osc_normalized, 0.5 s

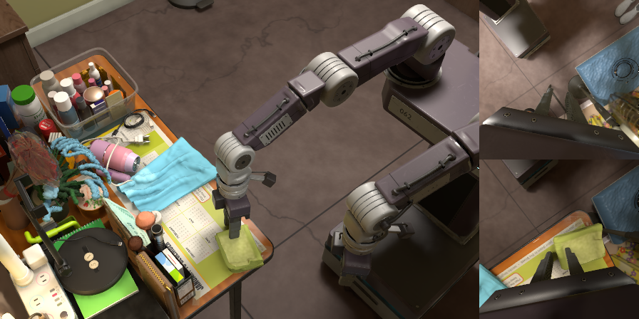R 621 -219 744, 11 8 -99, 40 91 12, 30. L 550 61 863, 0 0 -100, 77 64 0, 30. Camera 1012 257 1905, -38 -43 -82, -76 65 0

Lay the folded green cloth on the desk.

[0.005, 0.017, -0.048, 0.001, 0.006, 0.000, 0.81, 0.000, 0.000, 0.000, 0.000, 0.000, 0.000, 0.45]
